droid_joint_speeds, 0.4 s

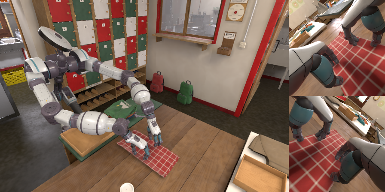R joints 108 13 -76 49 61 -51 18, 1037 -7 27, 2 1 -100, 94 35 2, 48, tips 21 24 153, 30 92 155, 5 93 154. L joints 110 25 -83 55 69 -47 17, 1033 140 30, 3 -1 -100, -95 30 -3, 49, tips 21 -24 153, 30 -93 155, 6 -93 155. Torso joints 345. Base. Camera 1525 -550 902, -56 66 -51, 76 65 2

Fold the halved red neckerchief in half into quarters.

[-0.03, -0.03, 0.01, -0.07, 0.00, 0.04, -0.04, 0.59, 0.000, 0.000, 0.000, 0.000, 0.000, 0.000, 0.000, 0.000, 0.000, -0.04, -0.04, 0.01, -0.07, 0.00, 0.04, -0.04, 0.59, 0.000, 0.000, 0.000, 0.000, 0.000, 0.000, 0.000, 0.000, 0.000, 0.000, 0.000, 0.000, 0.000]
